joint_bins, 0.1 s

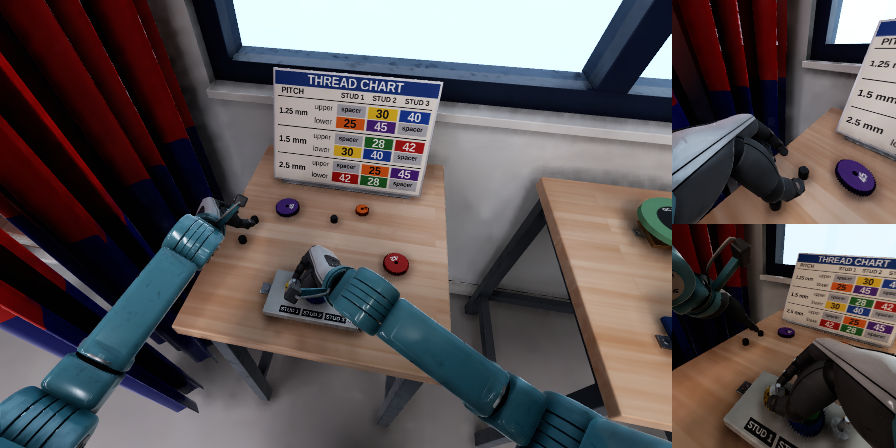R joints 24 10 -50 105 -1 -62 76, 464 49 796, 8 57 -82, 99 -15 0, 8, tips 15 29 124, 16 60 125, 7 45 62. L joints 32 18 -32 86 -6 -56 97, 637 173 799, 47 -45 -76, -69 -72 0, 25, tips 15 -19 124, 15 -75 125, 6 -43 74. Torso joints 281. Base. Head -4 50. Camera 155 -5 1331, 64 -4 -77, -7 -100 0

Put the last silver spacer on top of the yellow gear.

128 128 128 128 128 128 128 0 128 125 129 128 132 130 128 128 128 128 128 128 128 128 128 128 66 128 128 128 128 128 128 128 128 128 128 128 128 128 128 128
